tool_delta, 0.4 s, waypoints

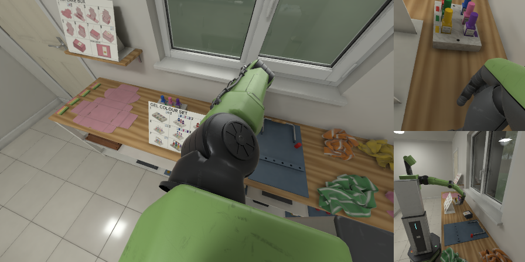R 136 659 590, -1 94 -34, -74 23 64, 24, tips 15 20 125, 15 74 125, 6 43 74, -10 40 66. Base. Head -72 56. Camera 1564, 0 83 56, 100 0 0

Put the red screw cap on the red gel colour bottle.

R500500500500500500501t500500500i499500500m500500500r500500500 B371500501
